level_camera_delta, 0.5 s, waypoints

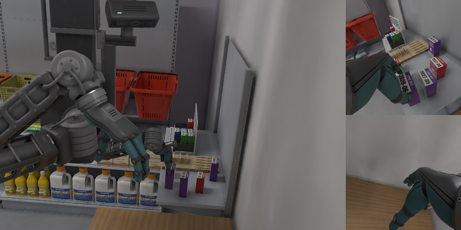R -85 389 648, 1 100 0, 90 -1 -43, 96, tips 15 -12 123, 21 106 124, 4 106 125, -13 107 122. L 43 808 1346, 27 96 -3, -12 0 -99, 31, tips 15 -14 124, 15 -77 125, 6 -43 67, -10 -41 60. Base. Camera 953, 3 38 92, 100 -7 0

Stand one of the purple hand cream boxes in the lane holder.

R500500500 L527413490500501500486t501488499i501511498m500500496r500499498 B500500500
